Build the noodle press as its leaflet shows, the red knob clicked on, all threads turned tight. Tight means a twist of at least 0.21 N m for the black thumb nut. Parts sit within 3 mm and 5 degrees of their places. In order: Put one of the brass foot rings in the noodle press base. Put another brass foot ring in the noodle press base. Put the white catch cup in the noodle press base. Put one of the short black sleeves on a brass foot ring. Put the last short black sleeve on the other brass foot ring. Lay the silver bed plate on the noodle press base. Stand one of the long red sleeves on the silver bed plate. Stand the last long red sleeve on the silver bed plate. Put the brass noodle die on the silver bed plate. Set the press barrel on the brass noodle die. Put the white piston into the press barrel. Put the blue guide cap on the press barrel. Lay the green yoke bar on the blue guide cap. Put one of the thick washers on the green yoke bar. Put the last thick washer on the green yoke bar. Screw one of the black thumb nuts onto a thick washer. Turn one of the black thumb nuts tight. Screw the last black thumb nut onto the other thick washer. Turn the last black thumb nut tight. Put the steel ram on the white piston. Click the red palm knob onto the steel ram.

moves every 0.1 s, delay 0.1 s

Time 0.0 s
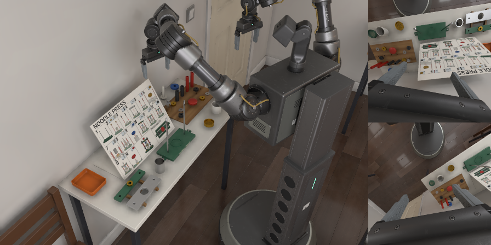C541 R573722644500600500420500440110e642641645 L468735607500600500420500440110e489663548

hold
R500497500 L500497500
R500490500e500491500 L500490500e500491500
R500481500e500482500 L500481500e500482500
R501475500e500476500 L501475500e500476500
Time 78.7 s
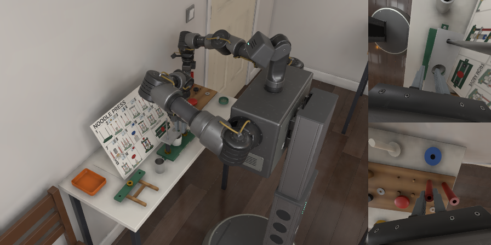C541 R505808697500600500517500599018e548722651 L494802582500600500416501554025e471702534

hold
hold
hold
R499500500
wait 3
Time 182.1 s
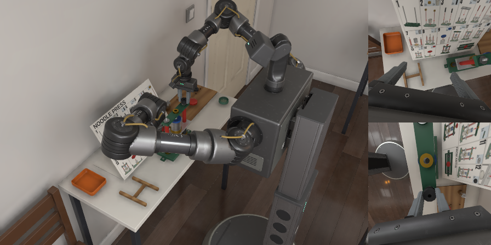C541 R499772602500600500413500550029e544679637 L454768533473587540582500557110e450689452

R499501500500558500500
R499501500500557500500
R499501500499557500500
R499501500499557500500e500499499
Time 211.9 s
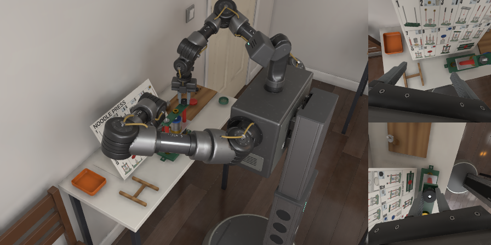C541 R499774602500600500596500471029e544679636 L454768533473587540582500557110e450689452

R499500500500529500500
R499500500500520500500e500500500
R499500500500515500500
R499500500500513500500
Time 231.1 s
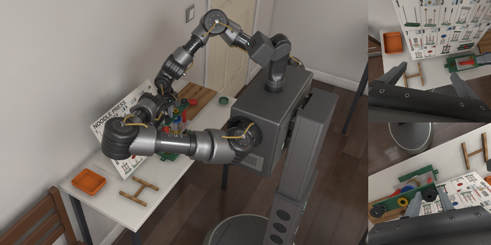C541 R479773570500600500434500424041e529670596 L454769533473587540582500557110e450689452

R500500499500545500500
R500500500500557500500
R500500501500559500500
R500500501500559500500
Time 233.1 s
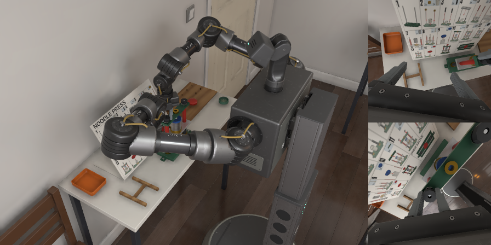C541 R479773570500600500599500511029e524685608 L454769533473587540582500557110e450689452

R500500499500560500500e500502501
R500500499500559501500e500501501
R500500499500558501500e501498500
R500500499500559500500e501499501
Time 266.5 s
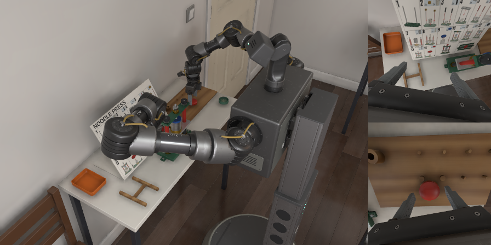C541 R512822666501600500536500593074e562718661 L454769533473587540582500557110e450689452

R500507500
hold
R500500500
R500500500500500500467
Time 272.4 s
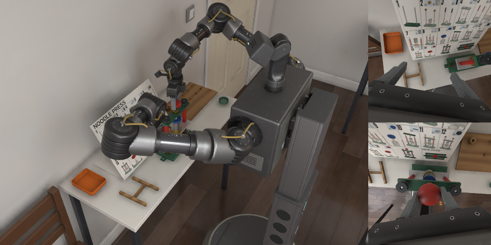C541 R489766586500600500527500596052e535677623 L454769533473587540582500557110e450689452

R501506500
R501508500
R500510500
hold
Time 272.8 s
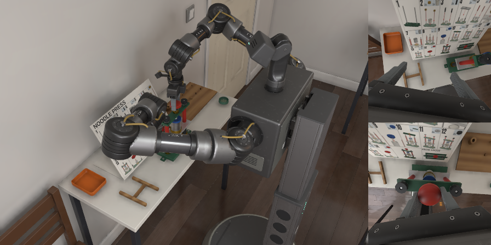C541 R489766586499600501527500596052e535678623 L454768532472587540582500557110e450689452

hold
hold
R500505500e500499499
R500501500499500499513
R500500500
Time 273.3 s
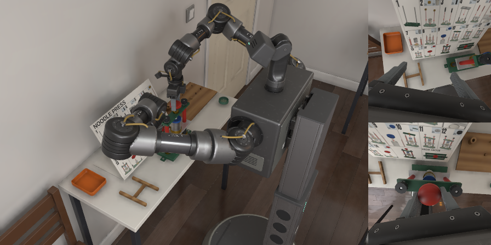C541 R489766586500600501527499596052e535677623 L454768532472587540582500557110e450689452

R500500500500500500500
hold
R501497500
R500489500
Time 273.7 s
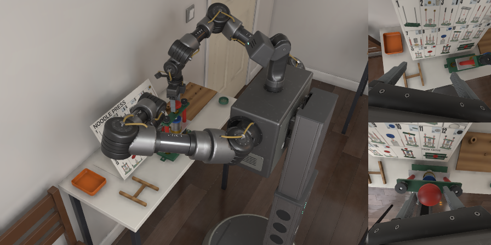C541 R489766586500600500527499596065e535677623 L454768533472587540582500557110e450689452

R500481501
R504478506
R510482514500500500540
R519488528500500500540
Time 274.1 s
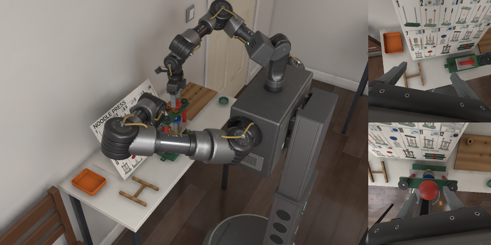C541 R490760587500600500527500596065e537673623 L454769532473587540582500557110e450689452

R527494539500500500540
R532499546499500500529
R534503549
R534508549e538503537
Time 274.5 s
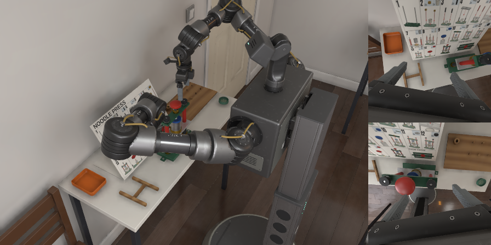C541 R502758605500600500527501596110e551672639 L454768533473587540582500557110e450689452

R534511549
R532513549
R531514548
R529516548
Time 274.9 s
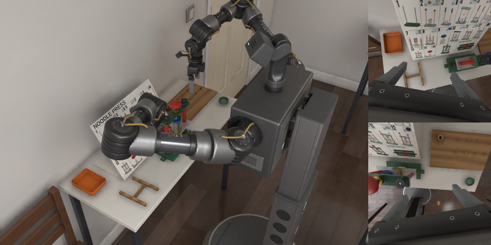C541 R515763624500600500527501596110e567675653 L454768532473587540582500557110e450689452

R527517546
R521515537
R515512526e517507510
R507507513
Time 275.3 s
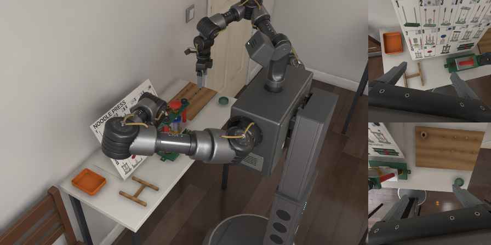C541 R523768638500600499527501596110e577680660 L454768533472587540582500557110e450689452

hold
R500500500
hold
hold
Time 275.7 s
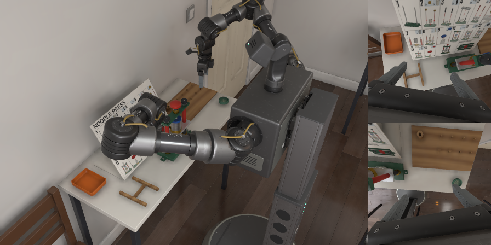C541 R524769641500600500527500596110e579680661 L454769532473587540582500557110e450689452

hold
hold
hold
hold
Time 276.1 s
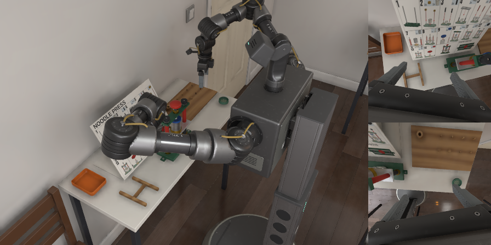C541 R524769641500600500527500596110e579680661 L454769533473587540582500557110e450689452

hold
hold
hold
hold
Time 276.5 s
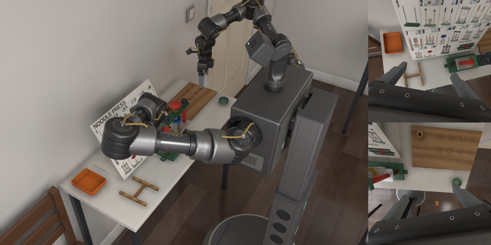C541 R524769641500600500527500596110e579680661 L454768533473587540582500557110e450689452

done
